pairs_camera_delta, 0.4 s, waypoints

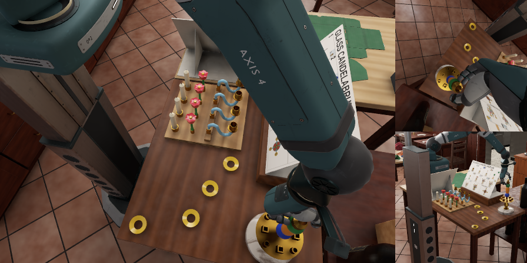R 206 181 472, 60 58 55, -72 9 69, 40, tips 15 19 124, 21 75 125, 4 74 125. Base. Camera 799, -5 -52 -86

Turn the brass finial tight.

position x=+0 y=+3 z=-2 rotation rx=-1.7 ry=-19.4 rz=-32.2 grip=+1 thumb thumb_x=+0 thumb_y=+0 thumb_z=+0 index index_x=+0 index_y=+0 index_z=+0 middle middle_x=+0 middle_y=+0 middle_z=+0 | base forward=+0 left=+0 turn_left=+0.0
